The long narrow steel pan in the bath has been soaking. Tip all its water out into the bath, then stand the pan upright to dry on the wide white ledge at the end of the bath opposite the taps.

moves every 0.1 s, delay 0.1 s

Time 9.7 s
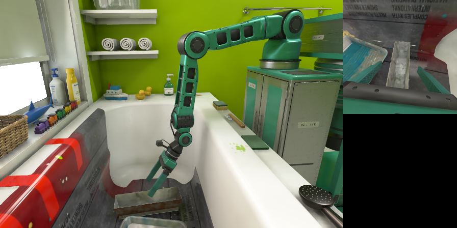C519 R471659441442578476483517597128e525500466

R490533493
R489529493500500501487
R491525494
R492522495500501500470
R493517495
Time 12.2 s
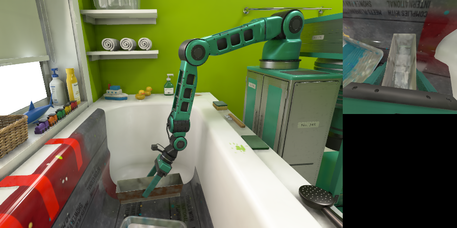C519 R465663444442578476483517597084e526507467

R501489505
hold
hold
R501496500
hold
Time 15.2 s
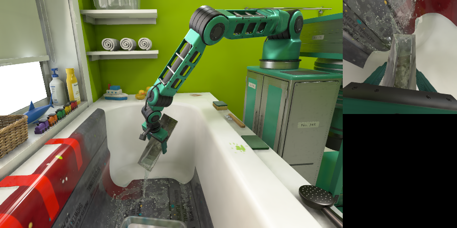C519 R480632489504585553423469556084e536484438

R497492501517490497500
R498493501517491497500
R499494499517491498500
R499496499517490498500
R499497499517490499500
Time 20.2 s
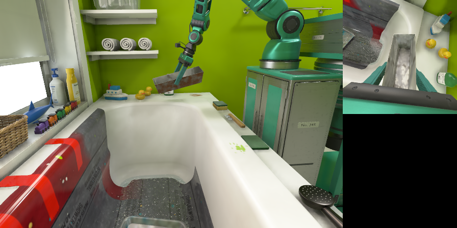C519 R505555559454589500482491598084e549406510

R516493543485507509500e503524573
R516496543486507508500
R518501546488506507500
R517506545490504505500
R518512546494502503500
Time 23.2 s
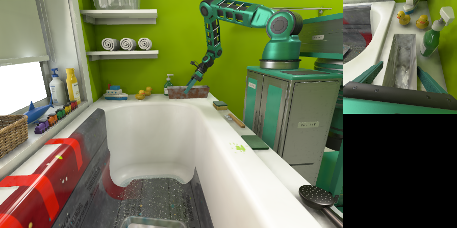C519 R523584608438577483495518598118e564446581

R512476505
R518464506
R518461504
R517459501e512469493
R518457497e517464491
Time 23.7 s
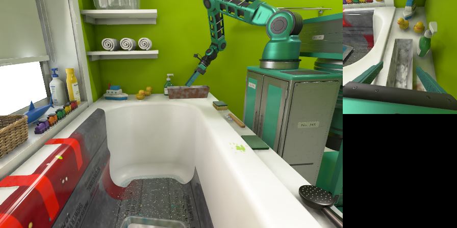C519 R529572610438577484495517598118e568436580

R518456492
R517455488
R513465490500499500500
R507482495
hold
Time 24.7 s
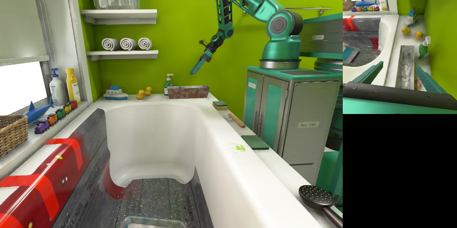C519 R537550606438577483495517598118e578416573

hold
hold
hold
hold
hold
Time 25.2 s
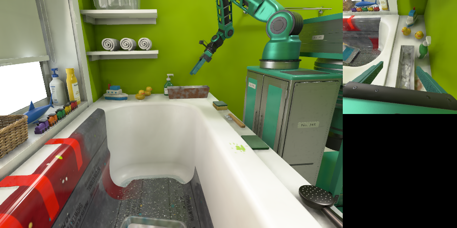C519 R537550605438577483495517598118e578416573

hold
hold
hold
hold
hold
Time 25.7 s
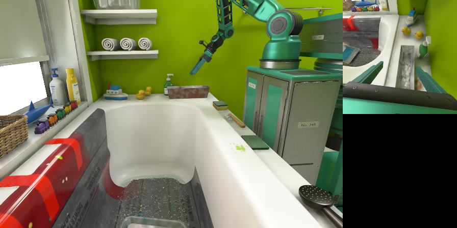C519 R537550605438577483495517598118e578416573

hold
hold
hold
hold
hold
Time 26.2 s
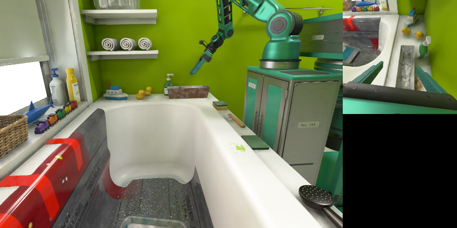C519 R537550605438577483495517598118e578416573

hold
hold
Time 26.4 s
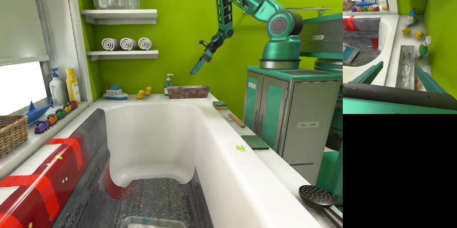C519 R537550605438577483495517598118e578416573

hold
hold
hold
hold
hold
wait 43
done
